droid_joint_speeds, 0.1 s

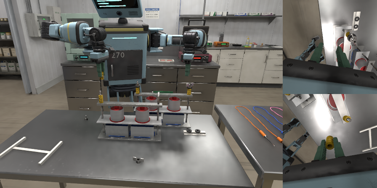R joints 117 38 -101 104 103 -87 4, 439 -175 333, 0 1 -100, 86 -51 0, 21. L joints 98 62 -81 106 91 -98 -78, 430 338 309, 0 0 -100, 84 -54 0, 38. Torso joints 511. Base. Camera 1455 -156 587, -92 19 -35, 20 98 0

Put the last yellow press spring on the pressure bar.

[0.01, 0.05, 0.00, 0.06, 0.00, 0.01, 0.00, 0.99, 0.01, 0.00, 0.01, 0.05, 0.00, -0.02, 0.06, 0.65, 0.000, 0.056, 0.072, 0.06]
